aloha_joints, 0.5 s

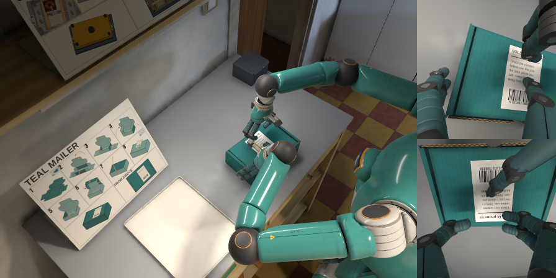R joints 98 23 -61 70 81 -99 -19, 525 29 946, 0 0 -100, 10 99 0, 49, tips 0 -34 131, 12 33 132, -12 33 132. L joints 69 58 -54 127 -130 82 -6, 480 119 911, 50 -17 -85, 1 -98 20, 126, tips 0 75 145, 12 -73 147, -12 -73 147. Torso joints 456. Base. Camera 120 775 2008, 40 -46 -80, -76 -64 -1
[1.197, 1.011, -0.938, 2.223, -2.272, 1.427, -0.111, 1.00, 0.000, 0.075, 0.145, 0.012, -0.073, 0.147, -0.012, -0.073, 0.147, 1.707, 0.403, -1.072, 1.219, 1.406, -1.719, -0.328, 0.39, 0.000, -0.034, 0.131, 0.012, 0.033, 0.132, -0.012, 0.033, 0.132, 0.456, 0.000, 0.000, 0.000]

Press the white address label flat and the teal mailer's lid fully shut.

[1.204, 1.003, -0.959, 2.215, -2.278, 1.454, -0.120, 0.92, 0.000, 0.057, 0.150, 0.012, -0.073, 0.146, -0.012, -0.073, 0.147, 1.658, 0.636, -0.926, 1.493, 1.517, -1.772, -0.283, 0.50, 0.000, -0.041, 0.141, 0.012, 0.041, 0.143, -0.012, 0.041, 0.143, 0.456, 0.000, 0.000, 0.000]
